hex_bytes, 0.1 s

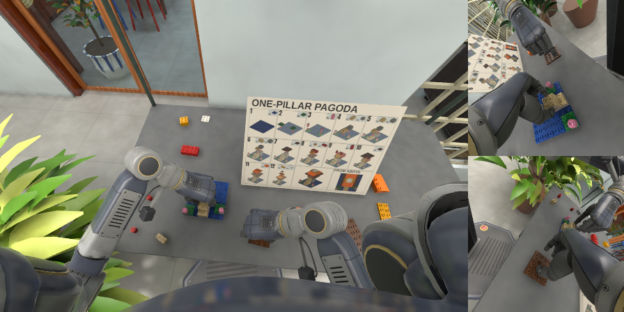R 64 606 92, 0 100 0, -99 0 12, 23, tips 15 20 124, 15 73 125, 6 43 74, -10 40 66, -22 39 59. L -91 593 187, -1 100 2, -99 -1 12, 16, tips 16 -24 124, 16 -65 125, 7 -45 63, -10 -43 56, -22 -42 50. Base. Camera 644, 0 86 51, 100 0 0

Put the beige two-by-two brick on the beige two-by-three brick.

800800800800800800C1D80080080080080080080080080080080080080080080080B80180E800800800FDB800800800800800800800800800800800800800800800800800800
